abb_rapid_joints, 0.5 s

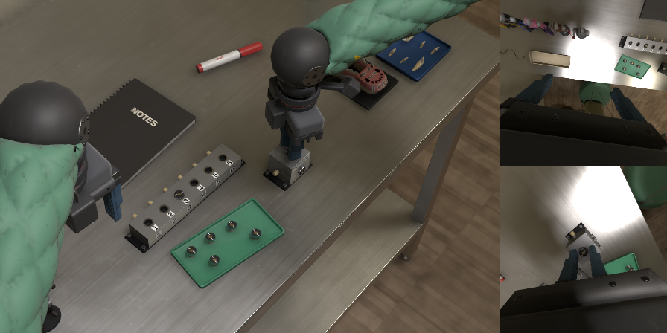R joints 112 38 -109 114 -76 79 4, 686 -91 68, 0 0 -100, -93 38 0, 22. L joints 127 61 -100 111 114 -104 51, 645 345 306, 0 0 -100, 0 -100 0, 110. Torso joints 481. Camera 152 577 1147, 41 -44 -80, -70 -72 4
T_ROB_R: MoveAbsJ [112.5,37.9,-109.0,114.0,-76.0,78.7,3.9], vmax, fine, tool0;
T_ROB_R: g_MoveTo 21.8;
T_ROB_L: MoveAbsJ [126.7,61.0,-99.9,111.0,114.4,-104.2,51.5], vmax, fine, tool0;
T_ROB_L: g_MoveTo 110.0;
Set_torso [481.0];

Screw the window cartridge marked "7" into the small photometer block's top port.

T_ROB_R: MoveAbsJ [108.9,38.8,-104.6,114.0,-77.7,81.8,-58.2], vmax, fine, tool0;
T_ROB_L: MoveAbsJ [126.8,61.0,-99.9,110.9,114.4,-104.3,51.5], vmax, fine, tool0;
Set_torso [479.9];
